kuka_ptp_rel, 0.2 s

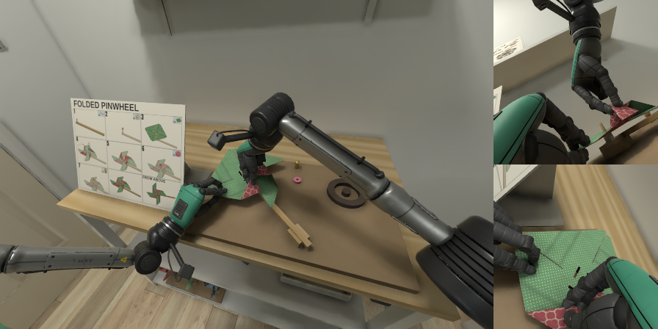R joints 80 0 -60 79 47 -86 24, 540 141 88, -13 -10 -99, 74 66 -16, 0, tips 15 39 124, 24 52 126, 6 53 125, -10 42 57, -22 41 52. L joints 75 81 -110 122 -88 -59 150, 504 222 60, 85 -34 -40, -38 14 -92, 0, tips 15 -37 124, 24 -49 125, 6 -52 125, -10 -43 55, -22 -42 51. Torso joints 152. Base. Head 17 26. Camera 197 27 439, 72 26 -64, 28 -96 -7

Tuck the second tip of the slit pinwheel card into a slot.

R: PTP_REL {A1 0.03, A2 -0.05, A3 0.02, A4 0.01, A5 -0.01, A6 -0.06, A7 0.04}
R: SET_thumb({thumb_x -0.5, thumb_y -3.9, thumb_z 1.5})
R: SET_index({index_x 0.4, index_y 2.0, index_z 0.9})
